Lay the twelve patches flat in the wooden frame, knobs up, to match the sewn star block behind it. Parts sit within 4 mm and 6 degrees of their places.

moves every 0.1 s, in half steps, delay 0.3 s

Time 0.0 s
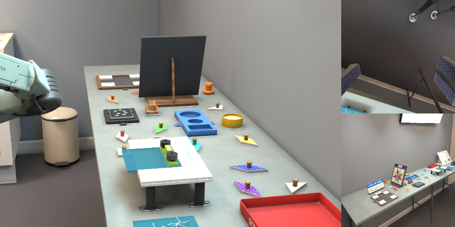C517 R395606477500600500444500583120e417584555

hold
B503502501
B509506504
B518512507
B528519511
B537525514
B542529516
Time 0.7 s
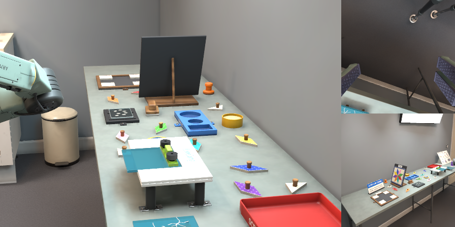C517 R396606480500600500443500582120e418584557

B548534518
B552536520
B555538521
B555538521
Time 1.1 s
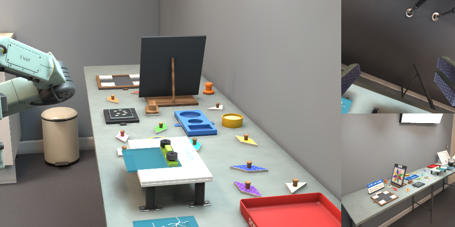C517 R403606504500600500440500580120e422584579

B555538521
B551535520
B547533519
B541529516
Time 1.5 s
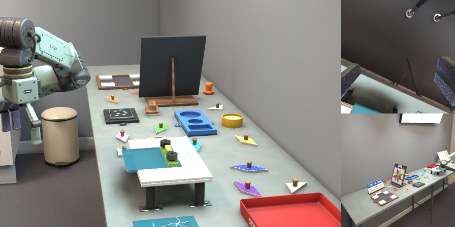C517 R413606538500600500435500576120e426584614

B536525514
B528520511
B519513508
B510506504
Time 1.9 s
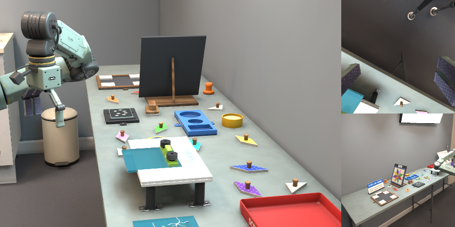C517 R419606567500600500431500572120e428584645

B506502502
B509503503
B519506506
B530510509
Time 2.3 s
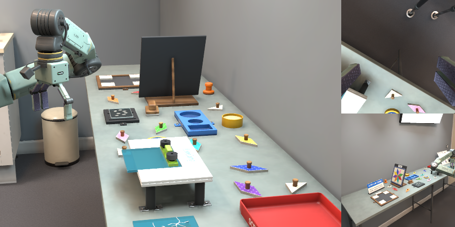C517 R421606578500600500429500571120e428584658

B540513512
B548516515
B554518517
B559520518
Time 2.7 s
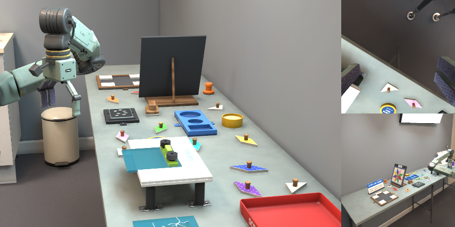C517 R425606588500600500428500569120e430584667

B562521519
B565521520
B566522521
B563521520
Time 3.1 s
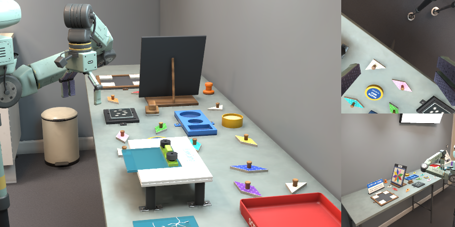C517 R435606617500600500425500566120e436584694

B559520519
B556519517
B550517516
B543514514
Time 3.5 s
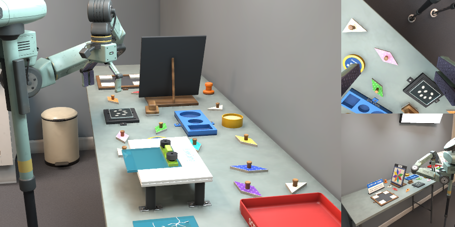C517 R445606651500600500421500561120e442584728

B535511511
B526508508
B516505505
hold
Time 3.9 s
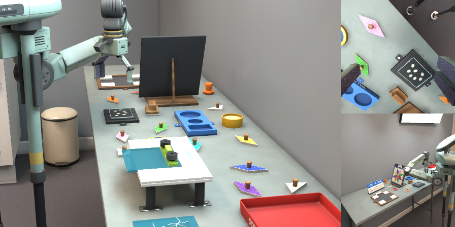C517 R451606676500600500418500557120e444584755

hold
R499498502500500500460 B500500500
R504488524500500500460e472480525
R506478549500500500460e441456547
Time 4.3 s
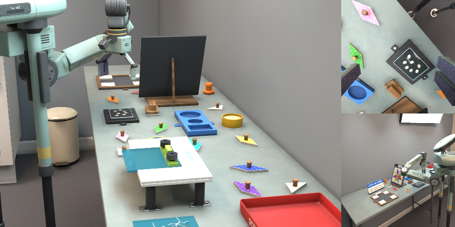C517 R453606683500600500417500556120e445584764

R502476573500500500460e409450567
R498480594500502500460e383454577
R492488604500502500460e371464573
R484490609500500500460e360468564
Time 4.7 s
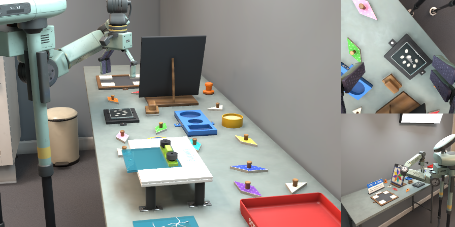C517 R454603690500600500417500556105e439580769

R479492606500500500460e369482551
R480494604502502501460e381494539
R488496607e389496528
R496498605e403498518
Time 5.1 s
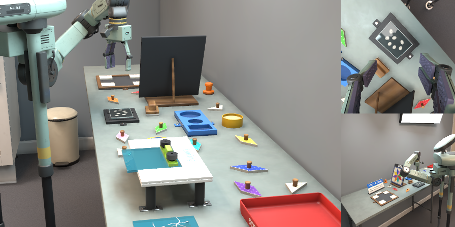C517 R451600713500600499418501557069e412572784

R508498608e414492508
R520498604e440496504
R533498600e459488497
R543500599e482492498
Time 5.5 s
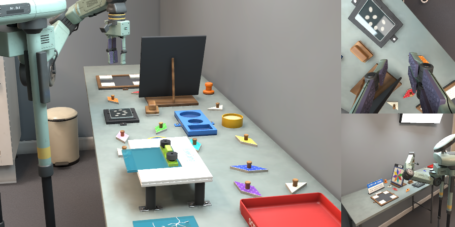C517 R449599736500600499418500558034e388571791

R550500595501502498500e509504501
R556500589
R555502577
R549500563503500499500
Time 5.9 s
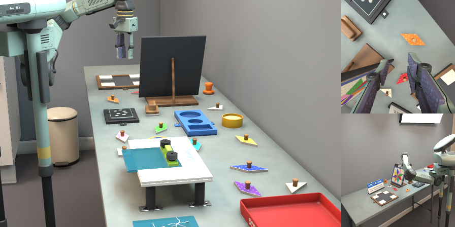C517 R456599757499600499418500558034e378570791

R538500544
R528500530
R516502513
hold
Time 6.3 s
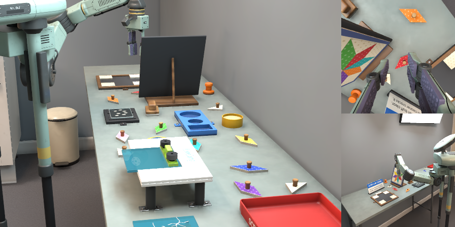C517 R466599773500600499419500558034e384572791

hold
hold
R493510496500492500500
R485520490500482500500
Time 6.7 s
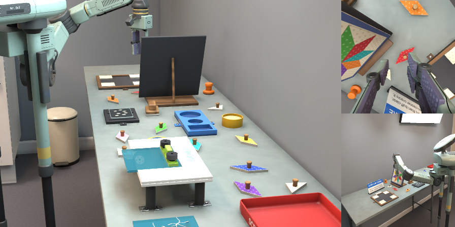C517 R468599776500600500419500558034e386572791

R478530486500472500500
R473536483500466500500
R472540481500464500500
R470540483500464500500
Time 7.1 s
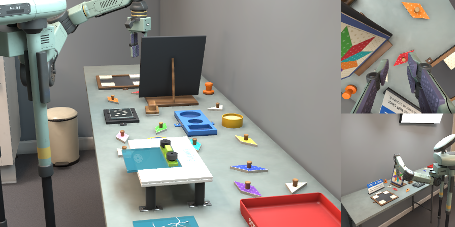C517 R466602775500600500414500551034e384573792

R472540484500464500500
R472540484498464499500
R473540483497464501500
R472540481499464502500
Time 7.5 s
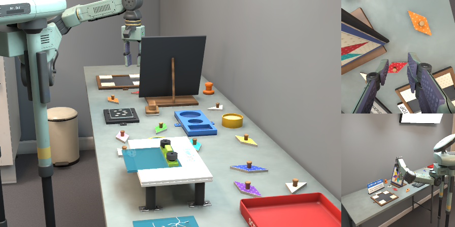C517 R460611771500600500403500526034e377574792

R470538483500464500500
R469536482500464500500
R462524478500464500500
R457510474500464500500
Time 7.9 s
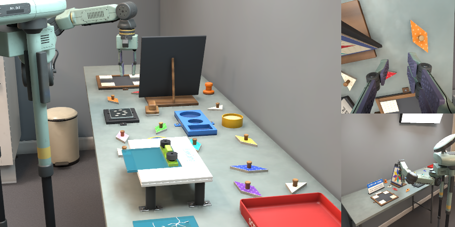C517 R454619767500600500400500499034e370575792

R455508473498464499500e453482484
R459514475497464501500
R468520479499468502500
R477524485500472500500
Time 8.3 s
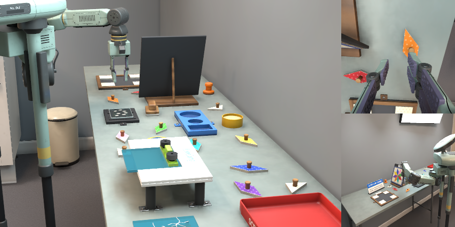C517 R446624762500600500404501472034e362574791

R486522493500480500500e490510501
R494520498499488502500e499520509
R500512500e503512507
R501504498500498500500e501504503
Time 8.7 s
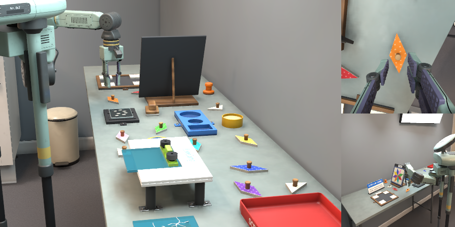C517 R440628758501600500413501451034e355571788

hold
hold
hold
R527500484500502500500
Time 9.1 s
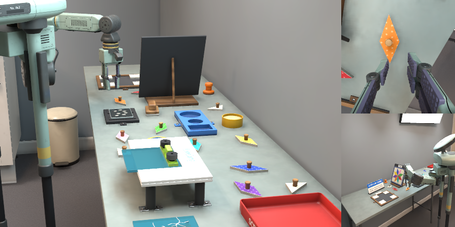C517 R439630758500600500415500448034e354574789

R551498469e571500515
R552498467e577518521
R536500478e555518514
R519500489
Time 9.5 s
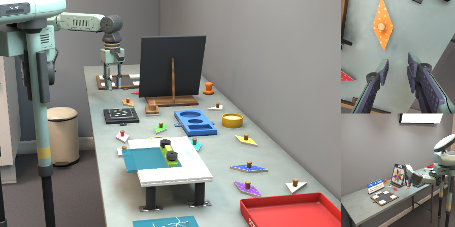C517 R443630756500600500414500448034e357573789

hold
hold
hold
R500484488495496497500
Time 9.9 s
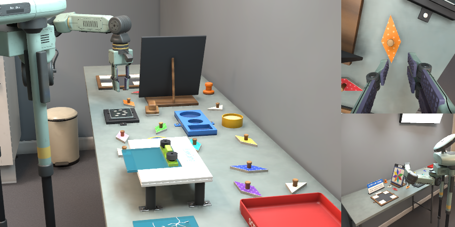C517 R450630752500600500414500448034e369575793

R503468478488488492500
R498464475483480489500
R494470480480476487500
R498478492478474483500
R505486503479474481500
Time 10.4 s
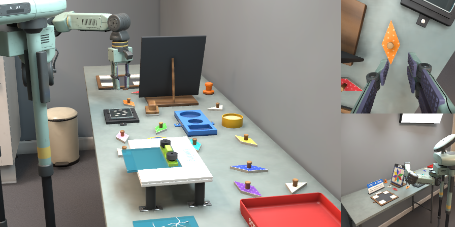C517 R450627749503600496417500445034e368575792

R512500508480474482500
R518510505483474482500
R523520501485476483500
R525522498488482485500
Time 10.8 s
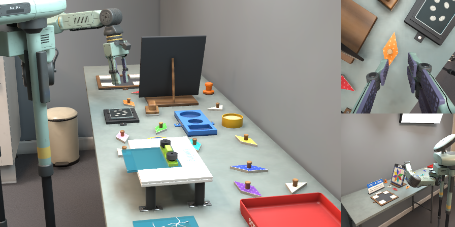C517 R450622747517597483428500430034e358580792

R518528498492488490500
R511526498497494493500
R506516499
R500506500
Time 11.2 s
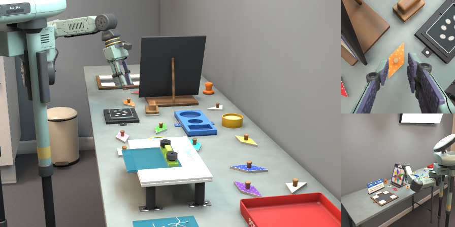C517 R455625748532592477441500419034e352588793

hold
hold
R501526503
R501548503
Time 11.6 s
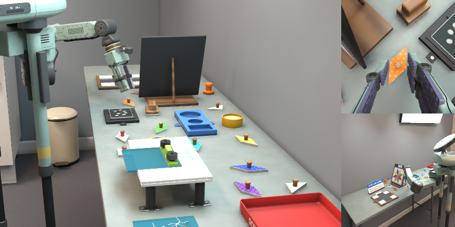C517 R456629747535591477444500417034e351591793

R501550503
R499536502500500500467
R498520499
R500508500
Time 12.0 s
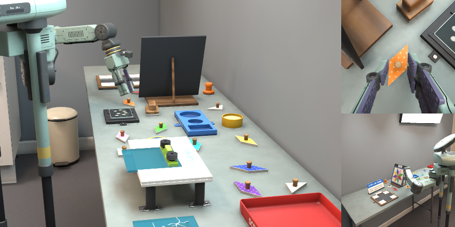C517 R456634748535591476443500418034e351593793

hold
hold
hold
hold
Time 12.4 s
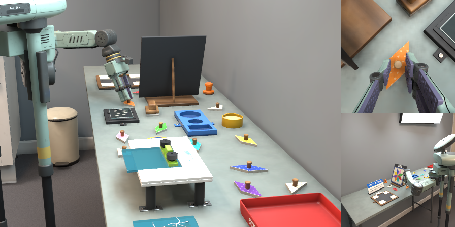C517 R456640748535591476443500418022e350595793

hold
R497474498
R491446499
R476426504500496500500
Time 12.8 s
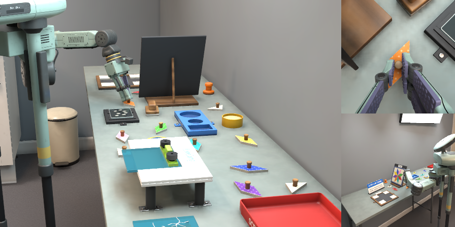C517 R456640748535591476443500418012e350595793

R462420514498490499500
R455432543498482499500
R457452573499478502500
R467472591499476502500
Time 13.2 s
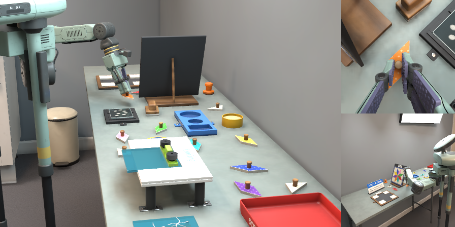C517 R454630748535591477444501417012e348591792

R474486598499474502500
R479494606500474500500
R483498603502474501500
R484500604502474501500
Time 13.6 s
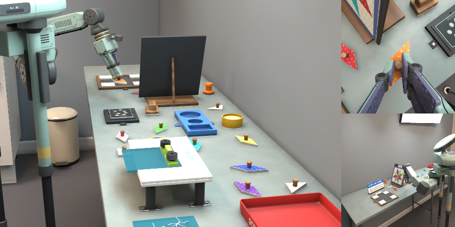C517 R445618761539590482458500409012e336590786

R484502604502476501500
R484502604502476501500
R484500604503476499500
R484500604503474499500
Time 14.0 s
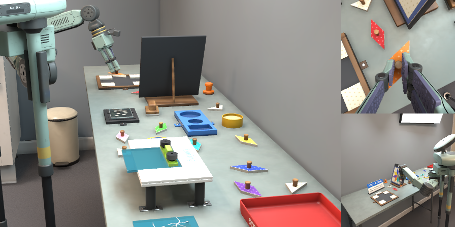C517 R441617783541590489476499403012e330591783

R483502603500474500500
R482506605500476500500
R481512602503476499500
R478522600503476499500
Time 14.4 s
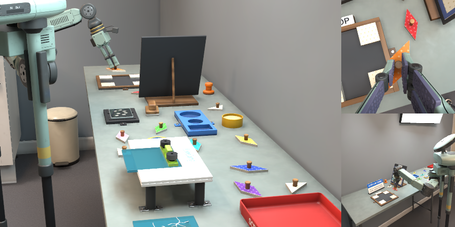C517 R437617806542591497493500400012e329591782

R475530593502476501500
R476540573502480501500
R482548553503486499500
R489544528
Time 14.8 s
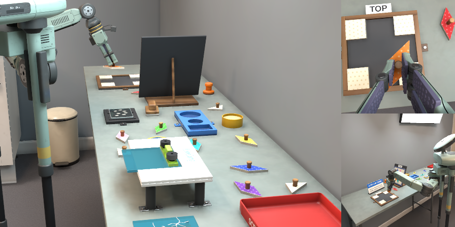C517 R432620828542590504511500401012e331592783

R494536513500498500500
R498518503
hold
R501500498
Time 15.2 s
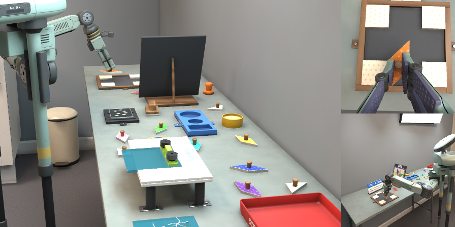C517 R428629840542590509521500402012e330596784

hold
hold
hold
R501510503
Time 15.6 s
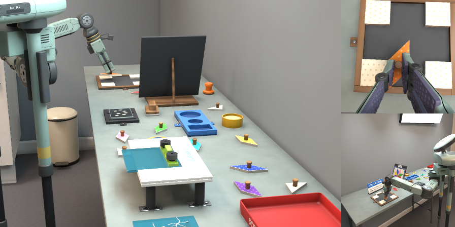C517 R428631840542590509521500402012e330597784

R501520503
R501520503
R501514503
R500514500
R500514500
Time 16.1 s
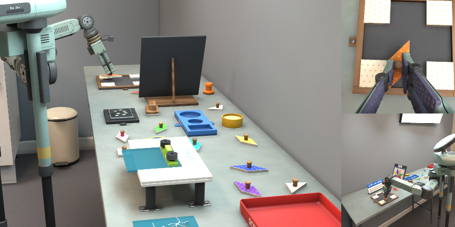C517 R428634840542591509521500402012e330598784

R499514502
R499510502
hold
hold
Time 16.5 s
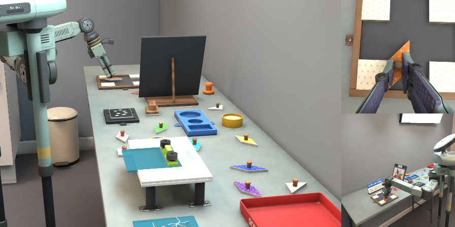C517 R428637840542590509521500402012e330600784

hold
R500502500500502500510
R500500500500502500506
hold
R500500500
